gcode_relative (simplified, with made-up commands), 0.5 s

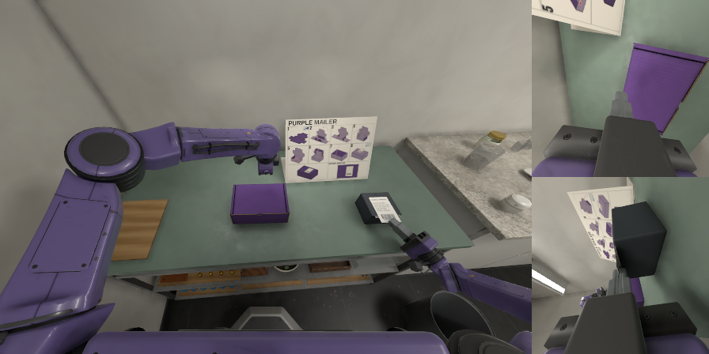R 437 -476 925, 87 49 1, 1 0 -100, 0. L 599 4 1033, 33 2 -94, -94 -3 -33, 0. Base. Head 0 49. Camera 126 0 1536, 66 0 -75, 0 -100 0

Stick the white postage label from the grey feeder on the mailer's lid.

T1 G91 G1 X-2.9 Y23.6 Z51.8 A-0.1 B0.2 C-0.1 S0.0
T2 G91 G1 X1.3 Y0.0 Z-0.2
M100 (base) 0.1 0.0 0.1
